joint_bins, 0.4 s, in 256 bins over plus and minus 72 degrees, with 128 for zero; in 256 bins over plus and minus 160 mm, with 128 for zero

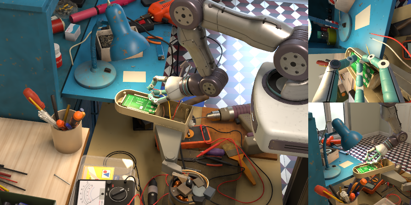R joints 22 79 133 -88 -171, 425 -145 47, 77 -31 -56, -45 35 -82, 13, tips 0 -13 123, 12 7 122, -12 7 122. Torso joints 686. Camera 310 1024 1103, 7 -73 -68, -99 -13 4

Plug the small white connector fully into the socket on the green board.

128 128 128 128 128 18 128 129 128 126 127 127 130 127 127 128
